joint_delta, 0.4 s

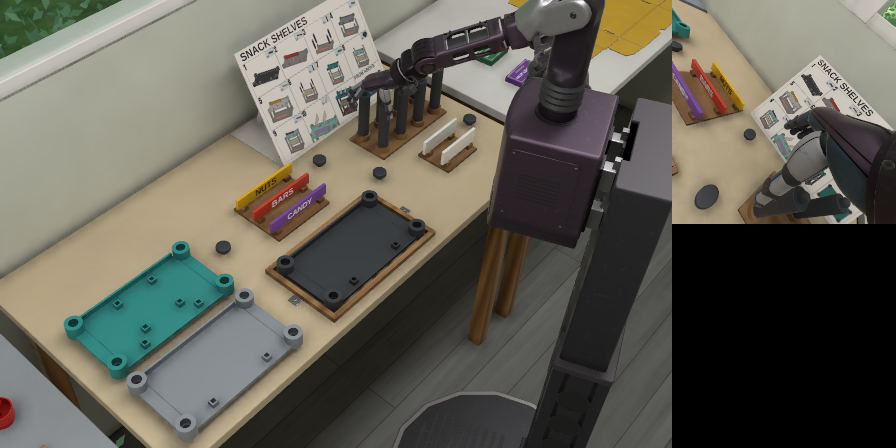R joints 44 78 -69 95 60 -25 30, 491 -387 171, 11 7 -99, 99 4 11, 81, tips 13 -10 103, 18 89 104, 3 90 105, -11 90 102, -24 88 86. Torso joints 792. Base. Camera -23 1121 1405, 26 -65 -71, -93 -38 1

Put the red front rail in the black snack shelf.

R485254596333369432608500t500500500 B500500500
